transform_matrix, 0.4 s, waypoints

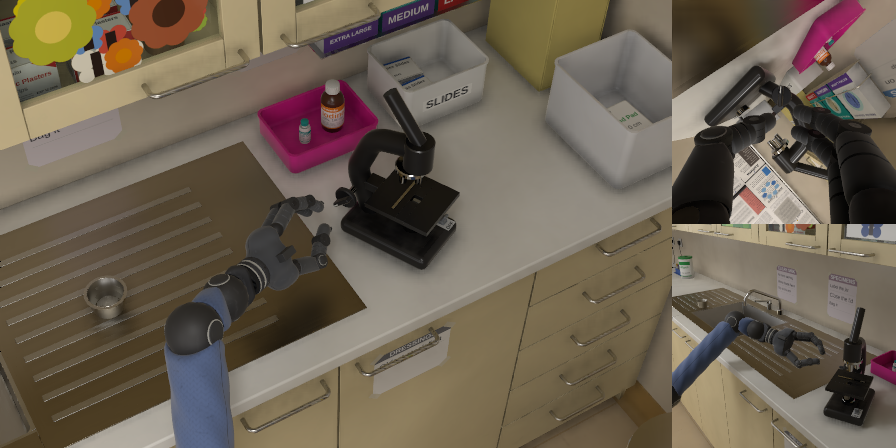R 568 -809 120, -31 -93 -21, 62 -36 69, 20, tips 0 -22 176, 15 21 178, -15 21 178. Camera 205 456 1602, 17 -64 -75, -97 -26 1
matrix: 0.717 0.622 -0.315 0.568 -0.090 -0.365 -0.927 -0.809 -0.691 0.693 -0.205 0.120; gripper: 0.020; thumb: 0.000 -0.022 0.176; index: 0.015 0.021 0.178; middle: -0.015 0.021 0.178

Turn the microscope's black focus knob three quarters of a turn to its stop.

matrix: 0.713 0.617 -0.333 0.527 -0.138 -0.343 -0.929 -0.888 -0.688 0.708 -0.159 0.134; gripper: 0.021
